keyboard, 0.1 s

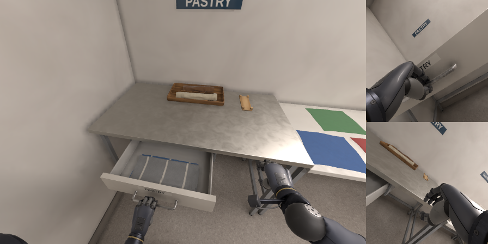R 301 507 289, 9 88 47, 17 -48 86, 28, tips 15 25 124, 21 68 125, 4 68 125, -13 69 121, -28 71 110. L -128 696 256, 15 64 75, -14 77 -63, 0, tips 15 -36 124, 20 -50 124, 4 -49 124, -12 -54 120, -28 -51 109. Base. Head 11 40. Camera 1450, 0 64 77, 100 0 0

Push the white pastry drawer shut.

R> x1 L> d2 w9
